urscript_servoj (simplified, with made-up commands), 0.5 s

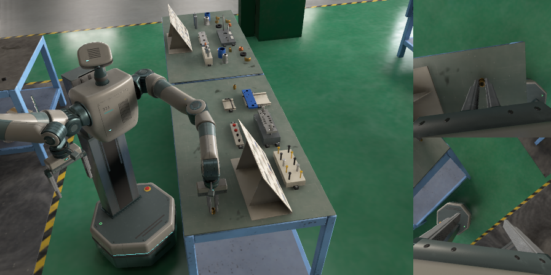R joints -7 120 23 118 -57 87 -144, 423 -430 309, 0 0 -100, 0 -100 0, 128. L joints 91 0 -104 44 -79 81 4, 766 -1 35, 0 0 -100, -64 -77 0, 17. Torso joints 680. Base. Camera 1548 -792 1360, -55 55 -63, 73 68 -5
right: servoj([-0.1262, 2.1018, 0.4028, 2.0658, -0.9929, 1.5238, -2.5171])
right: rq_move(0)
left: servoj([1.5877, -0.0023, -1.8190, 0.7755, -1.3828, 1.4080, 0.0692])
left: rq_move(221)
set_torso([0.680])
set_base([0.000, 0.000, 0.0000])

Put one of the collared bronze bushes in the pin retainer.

right: servoj([-0.1256, 2.1010, 0.4023, 2.0674, -0.9937, 1.5233, -2.5161])
left: servoj([1.7206, 0.2491, -1.8222, 1.3297, -1.3794, 1.3985, 0.3547])
left: rq_move(255)
set_base([0.000, 0.000, -0.0004])
